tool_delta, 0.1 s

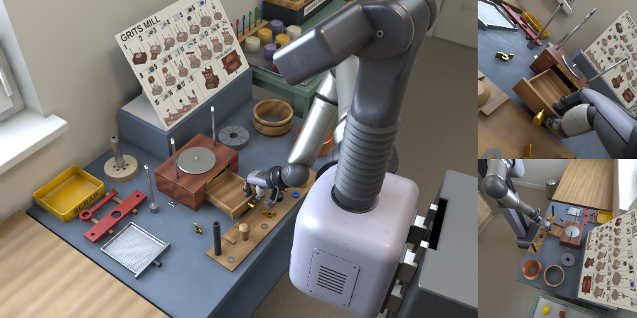R 33 990 890, -12 99 5, -72 -13 68, 3, tips 12 31 104, 20 47 106, 5 46 106, -9 36 47. Base. Camera 1795, 0 69 73, 100 1 0

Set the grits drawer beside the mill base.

R500500501500500500497t507541471i495474485m498477484r500500500
